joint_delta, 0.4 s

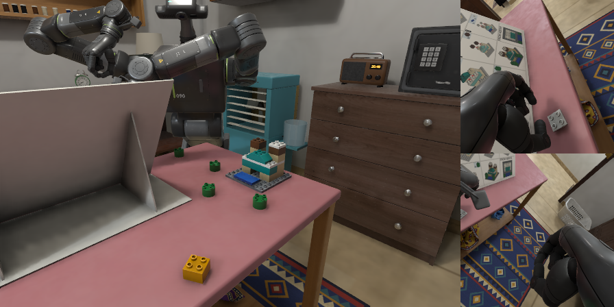R joints 151 60 -83 141 103 -113 107, 357 -241 233, 0 0 -100, 87 -50 0, 0, tips 16 42 104, 19 52 107, 6 44 64, -10 43 57, -22 42 52. L joints 130 2 -114 87 81 -47 63, 578 -122 66, 0 1 -100, -86 52 1, 14, tips 17 -26 107, 17 -68 108, 6 -44 74, -10 -40 66, -21 -39 60. Torso joints 101. Base. Camera 1223 198 317, -93 -3 -36, -3 100 0

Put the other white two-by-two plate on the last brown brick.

R498500499501498501500500t501497501i500502501m500501500r500500501l501500500 L464491476501444522542501t500500500i500501500m500500500r500500499l500500500 T501 B500500500
